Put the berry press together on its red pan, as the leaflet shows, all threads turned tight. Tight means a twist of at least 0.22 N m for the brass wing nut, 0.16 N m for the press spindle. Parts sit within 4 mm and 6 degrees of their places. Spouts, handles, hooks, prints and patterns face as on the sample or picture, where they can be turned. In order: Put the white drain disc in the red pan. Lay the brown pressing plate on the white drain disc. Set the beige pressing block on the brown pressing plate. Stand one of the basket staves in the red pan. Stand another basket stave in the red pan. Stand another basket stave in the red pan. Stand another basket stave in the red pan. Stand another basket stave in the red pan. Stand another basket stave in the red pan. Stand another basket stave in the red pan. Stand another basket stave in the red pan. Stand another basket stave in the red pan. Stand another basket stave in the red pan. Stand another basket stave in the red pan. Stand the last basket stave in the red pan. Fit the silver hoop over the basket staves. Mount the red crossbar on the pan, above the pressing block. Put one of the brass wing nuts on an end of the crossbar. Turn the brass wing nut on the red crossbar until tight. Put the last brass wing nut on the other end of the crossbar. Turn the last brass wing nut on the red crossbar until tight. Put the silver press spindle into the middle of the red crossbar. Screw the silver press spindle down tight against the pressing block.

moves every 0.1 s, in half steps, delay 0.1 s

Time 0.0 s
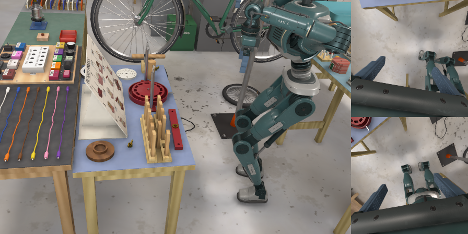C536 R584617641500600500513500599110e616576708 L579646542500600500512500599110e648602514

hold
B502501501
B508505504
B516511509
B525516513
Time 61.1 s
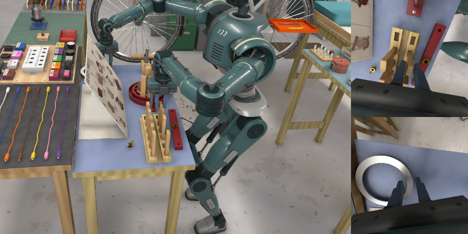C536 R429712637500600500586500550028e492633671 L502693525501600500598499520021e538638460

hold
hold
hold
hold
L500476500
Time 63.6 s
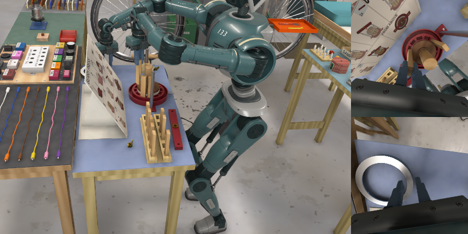C536 R429712637500600500586500550028e492633671 L474674577500600500575500566011e508622510

L500516500
hold
hold
hold
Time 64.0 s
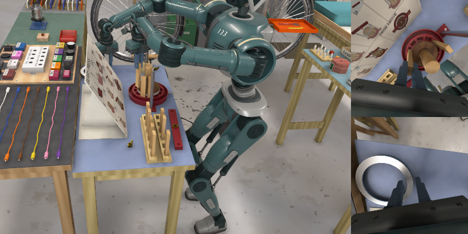C536 R429712637500600500586500550028e492633671 L474677577500600500575500566011e507625510

L501512498
L501524498
L501534498
L500536500
L500534500
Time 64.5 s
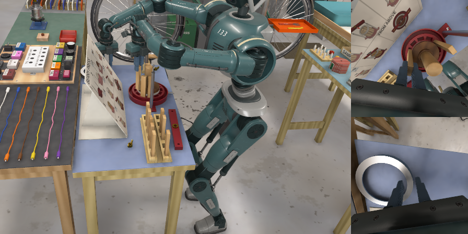C536 R429712637500600500586500550028e492633671 L474682577500600500575500566011e507627509

L500528500
L500524500
L500522500
L500520500
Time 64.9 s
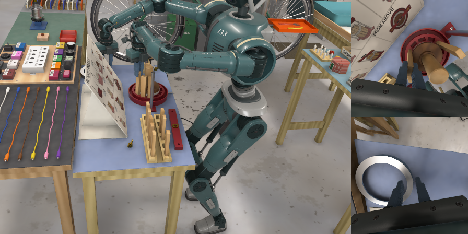C536 R429712637500600500586500550028e492633671 L474687577500600500575500566011e507631509

L500516500
L500510500
hold
hold
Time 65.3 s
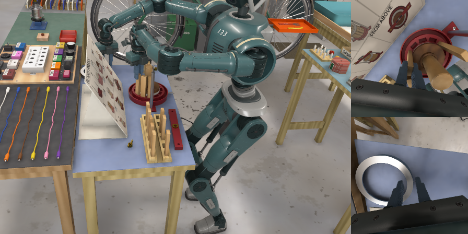C536 R430712637500600500586500550028e492633671 L474691577500600500575500566011e507632509

L500500500
hold
hold
hold
L500500500500500500510
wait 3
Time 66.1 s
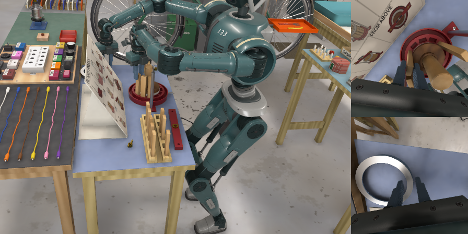C536 R429712637500600500586500550028e492633671 L474691577500600500575500566021e507632509

L500492500
L500470500
L502446491500502500500
L506428471500508500500
